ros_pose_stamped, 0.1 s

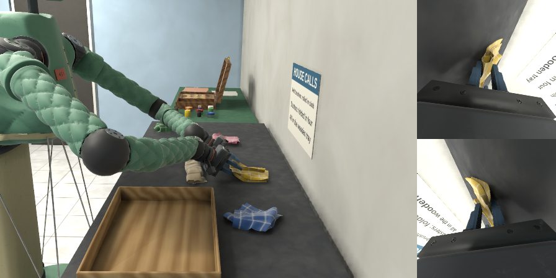R 835 -89 884, 82 25 -52, -54 0 -84, 22. L 834 -3 884, 83 -24 -51, 53 0 85, 22. Base. Camera 720 -1458 1431, 0 96 -29, 100 0 2
right_pose: {position: {x: 0.8350, y: -0.0891, z: 0.8844}, orientation: {x: -0.658, y: 0.573, z: -0.261, w: 0.414}}
right_gripper: {position: 0.0219}
left_pose: {position: {x: 0.8344, y: -0.0026, z: 0.8840}, orientation: {x: 0.654, y: 0.573, z: 0.267, w: 0.415}}
left_gripper: {position: 0.0220}
base: {forward: 0.0000, left: 0.0000, turn_left: 0.000}

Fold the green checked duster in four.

right_pose: {position: {x: 0.8189, y: -0.0899, z: 0.8932}, orientation: {x: -0.658, y: 0.573, z: -0.261, w: 0.414}}
left_pose: {position: {x: 0.8184, y: -0.0027, z: 0.8923}, orientation: {x: 0.654, y: 0.573, z: 0.267, w: 0.415}}
